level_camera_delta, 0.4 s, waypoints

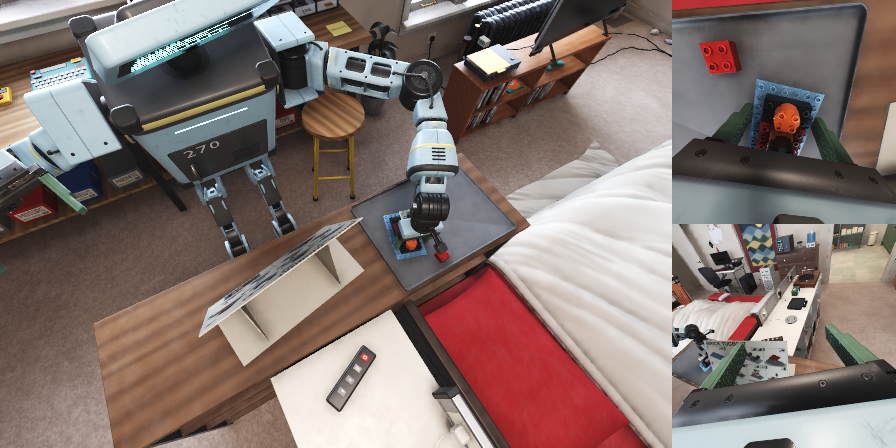R -428 407 206, 75 34 -56, -59 -2 -81, 110. L 237 855 412, -1 100 2, -98 0 -21, 82. Base. Camera 896, 1 87 48, 100 -1 0

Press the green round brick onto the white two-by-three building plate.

R500499500 L501511501499500500500 B500500500
